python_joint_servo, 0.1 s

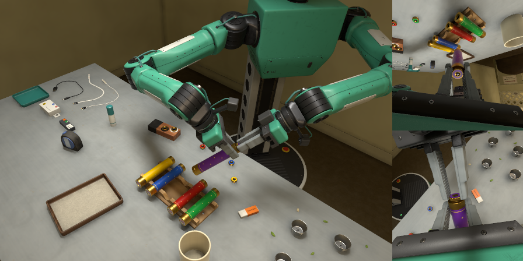R joints 67 65 -52 92 -67 87 -58, 598 -364 205, 6 60 -79, 100 -9 1, 29. L joints 91 -9 -88 60 -62 47 -52, 600 -339 223, -7 -78 -62, 95 -25 20, 21. Torso joints 570. Camera 1181 -557 793, -75 11 -65, 14 99 1
right.servo_j([1.170, 1.131, -0.910, 1.607, -1.175, 1.522, -1.014])
right.gripper.move(0.029)
left.servo_j([1.597, -0.164, -1.535, 1.044, -1.074, 0.821, -0.907])
left.gripper.move(0.021)
torso.move(0.570)

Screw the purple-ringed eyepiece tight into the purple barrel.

right.servo_j([1.167, 1.132, -0.910, 1.608, -1.175, 1.521, -1.019])
right.gripper.move(0.000)
left.servo_j([1.567, -0.166, -1.489, 1.043, -1.138, 0.848, -1.353])
left.gripper.move(0.017)
torso.move(0.571)
